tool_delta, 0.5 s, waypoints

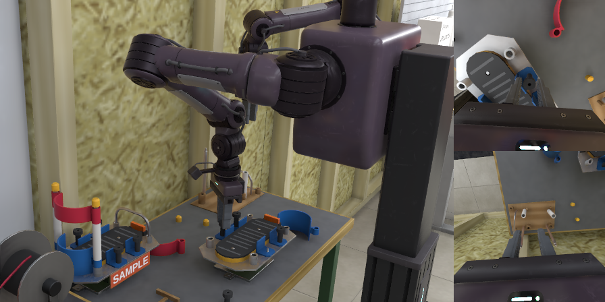R 94 481 1627, 0 100 0, -54 0 -84, 31. L 28 655 1280, 0 100 0, -34 0 94, 28. Base. Camera 760, 2 34 94, 100 -5 0

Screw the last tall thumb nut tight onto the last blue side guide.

R500500500 L501500488500500501503
